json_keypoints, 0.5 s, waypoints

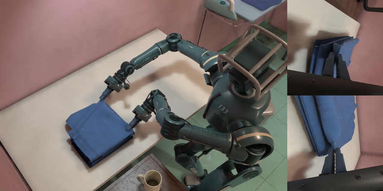R 629 -259 911, 68 51 -52, 42 32 85, 4. L 499 -56 909, 70 49 -52, 42 29 86, 7. Base. Camera 548 736 2107, -9 -64 -77, -99 10 3
{"right": {"points": [546.7, -320.5, 973.7, 623.7, -263.3, 900.6, 633.8, -255.6, 921.3]}, "left": {"points": [414.5, -114.2, 970.9, 504.8, -51.7, 920.7, 493.3, -59.6, 897.4]}, "base": [0.0, 0.0, 0.000]}

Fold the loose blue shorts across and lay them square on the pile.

{"right": {"points": [537.3, -327.9, 960.0, 619.8, -266.5, 896.9, 628.8, -259.6, 921.0]}, "left": {"points": [405.4, -121.0, 958.2, 499.3, -56.1, 918.9, 490.1, -62.4, 895.2]}, "base": [-0.3, -0.3, 0.000]}
